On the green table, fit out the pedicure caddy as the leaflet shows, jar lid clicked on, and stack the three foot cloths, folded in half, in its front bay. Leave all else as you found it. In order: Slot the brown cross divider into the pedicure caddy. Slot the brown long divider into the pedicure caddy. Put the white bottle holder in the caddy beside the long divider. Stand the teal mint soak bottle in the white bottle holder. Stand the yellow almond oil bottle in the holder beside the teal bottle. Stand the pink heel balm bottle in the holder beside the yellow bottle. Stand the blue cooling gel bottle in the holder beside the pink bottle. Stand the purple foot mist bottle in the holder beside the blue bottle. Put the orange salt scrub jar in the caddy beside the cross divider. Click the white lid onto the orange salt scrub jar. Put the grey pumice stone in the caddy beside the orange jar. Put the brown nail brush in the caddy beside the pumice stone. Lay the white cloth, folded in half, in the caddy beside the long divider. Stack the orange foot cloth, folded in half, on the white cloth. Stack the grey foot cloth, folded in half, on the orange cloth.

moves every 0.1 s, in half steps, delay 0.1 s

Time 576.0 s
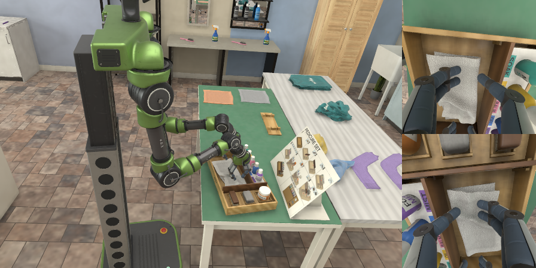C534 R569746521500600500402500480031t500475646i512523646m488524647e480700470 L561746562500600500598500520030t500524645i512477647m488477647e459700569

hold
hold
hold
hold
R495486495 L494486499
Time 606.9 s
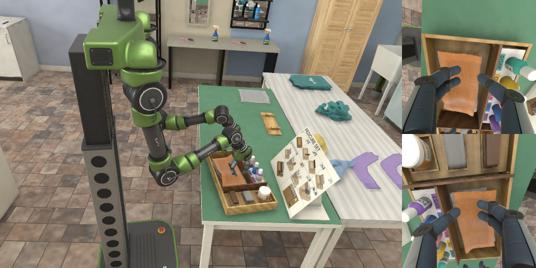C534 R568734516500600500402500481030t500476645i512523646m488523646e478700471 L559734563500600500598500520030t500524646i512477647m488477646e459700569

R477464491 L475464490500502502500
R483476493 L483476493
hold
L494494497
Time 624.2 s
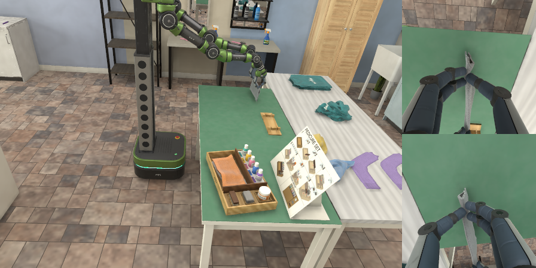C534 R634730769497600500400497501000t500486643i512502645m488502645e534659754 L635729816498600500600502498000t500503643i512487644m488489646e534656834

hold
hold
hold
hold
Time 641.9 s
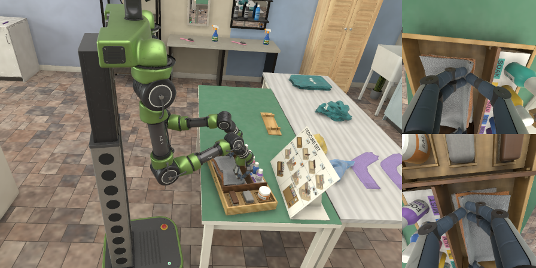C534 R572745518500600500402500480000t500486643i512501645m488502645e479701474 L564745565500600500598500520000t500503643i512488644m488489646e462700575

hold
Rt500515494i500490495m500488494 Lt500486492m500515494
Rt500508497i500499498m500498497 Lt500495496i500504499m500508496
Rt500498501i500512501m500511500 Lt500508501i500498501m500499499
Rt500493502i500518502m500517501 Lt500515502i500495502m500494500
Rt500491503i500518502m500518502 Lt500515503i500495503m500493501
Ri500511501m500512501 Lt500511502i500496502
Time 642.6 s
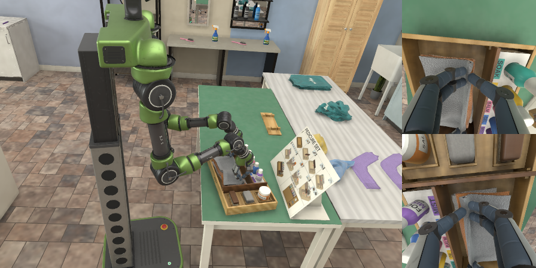C534 R572745518500600500402500480008t500485644i512510645m488510645e479701474 L564745565500600500598500520005t500509644i512486645m488488645e462700575

Rt500497501m500505501 Lt500504501m500497501
Ri500501500 Lm500499500
Rm500499500 Lt500499500
Ri500499500
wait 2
R498496500 L498494500
R496486499 L496486499
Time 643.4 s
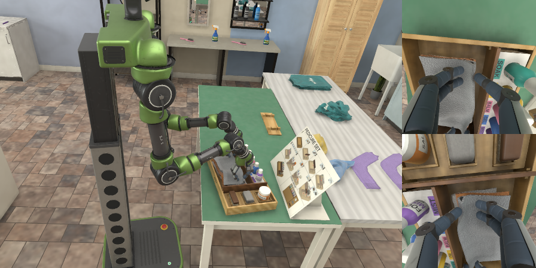C534 R572745518500600500402500480025t500478646i512520646m488520647e479701474 L564745565500600500598500520019t500518646i512483647m488483646e462700575

R496474499 L494474499
R494464501 L494466499
R494460501 L494460499
R492460499 L494460499
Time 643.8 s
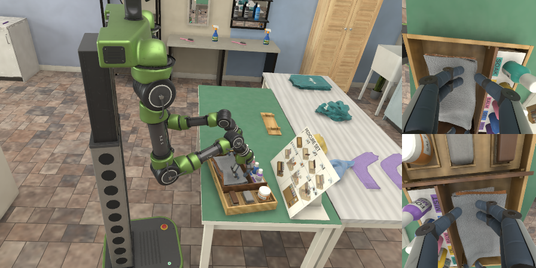C534 R571741518500600500402500480024t500478646i512520646m488520647e479701474 L564741565500600500598500520019t500518646i512483647m488483646e462700575

R494468499 L494466499
R496478499
hold
hold
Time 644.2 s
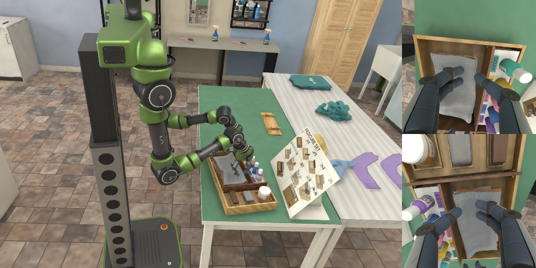C534 R570736518500600500402500480024t500478646i512520646m488520647e479700474 L563736565500600500598500520019t500518646i512483647m488483646e463700575

hold
hold
R496492497500500498500t500494500i500507500m500507500 L496492501t500507500i500494500m500494500
R494484497t500485500i500515500m500515500 L493482503500498498500t500515500i500485500m500485500
R489470492499502496500t500478500i500523500m500523500 L484468507t500523500i500478500m500478500
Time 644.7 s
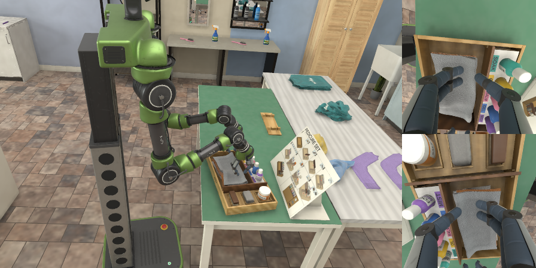C534 R570735518500600500402500480030t500476646i512522646m488523647e479700474 L563735565500600500598500520024t500521646i512480647m488480646e463700575

R484456487499504494500t500478499i500523500m500523500 L477456512501496496500t500525500i500474500m500474500
R477442482499506492500 L466444518503494494500
R470434476499506492500 L457436525504492491500
R465428471500508490500t500497500 L446430531504490489500
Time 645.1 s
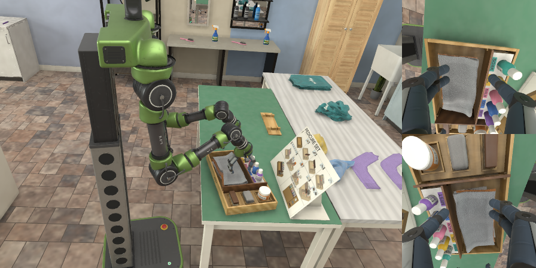C534 R568728516504600500402504482076t500453645i512546647m488546647e477701473 L560729567503600501597497522075t500547646i512455647m488455647e460700575

R460428464500510488500 L437428535504488489500
R456430462501510486500 L432430538506488487500
R453434459503510484500 L427434542506486487500
R451442457503512484500 L425442543506486487500
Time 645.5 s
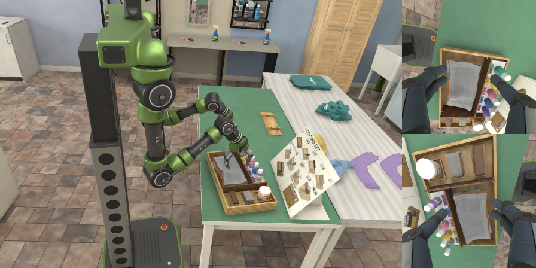C534 R562717510511599500401511487079t500451645i512548647m488548647e472701470 L550717573510599504595490528079t500548646i512452647m488452646e452701576

R451450457503512484500 L423450545504486487500
R453460457501512486500 L425460543504486487500
R455468459501510486500 L429468542504486487500
R460478464500510488500 L436478537504488487500
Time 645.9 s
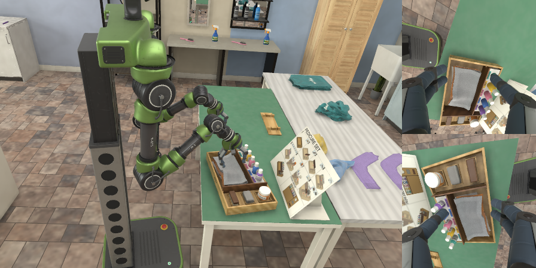C534 R555709504519598501402519493079t500451645i512548646m488548647e463701465 L539710580517598507592481535079t500548646i512452647m488452646e440701578

R465486469502508488500 L445484533504490489500
R474492477502506490500 L457492525504492491500
R481496484 L469494517
R488498490501502496500 L482498509
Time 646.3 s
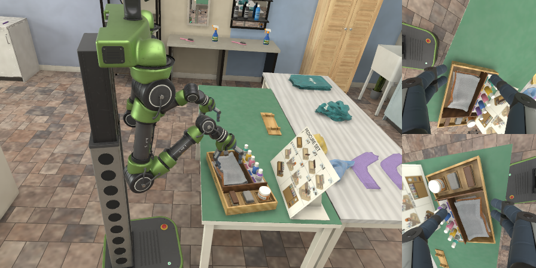C534 R550707499525597501403525498079t500451645i512548647m488548647e454699460 L530707585523597510588475540079t500548646i512452647m488452646e428699579

hold
L498500502
hold
hold
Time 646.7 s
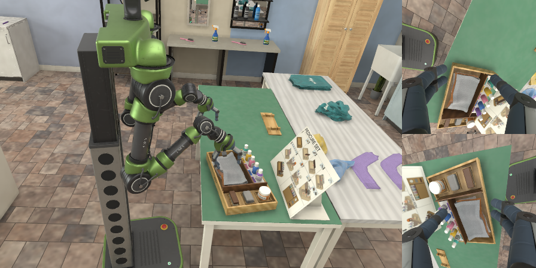C534 R549707498526596501404526499079t500451645i512548647m488548647e452699459 L529707586523597511588474540079t500548646i512452647m488452646e425699579

hold
hold
hold
L498500500
L498502500
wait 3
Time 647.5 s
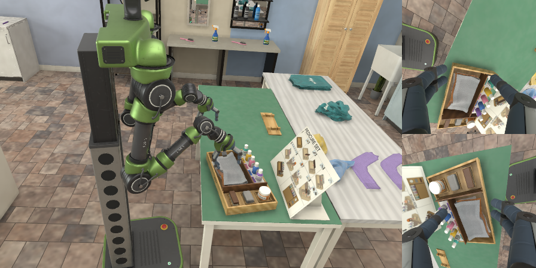C534 R549707498526596501404526498079t500451645i512548647m488548647e452699459 L529707586523597511588474540079t500548646i512452647m488452646e425698579

hold
hold
hold
hold
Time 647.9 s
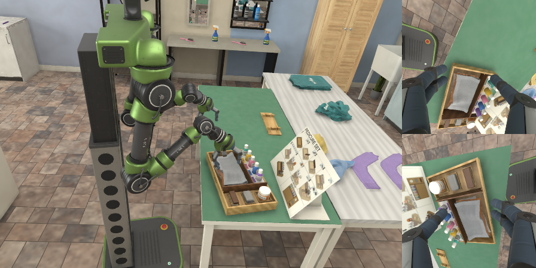C534 R549707498526596501404526498079t500451645i512548646m488548647e452699459 L529707586523597511588474540079t500548646i512452647m488452646e425698579

hold
hold
hold
hold
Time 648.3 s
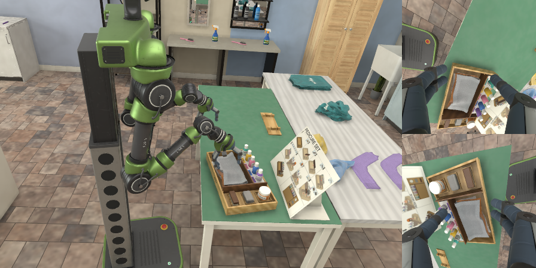C534 R549707498526596501404526498079t500451645i512548647m488548647e452699459 L529707586523597511588474540079t500548646i512452647m488452646e425698579

done
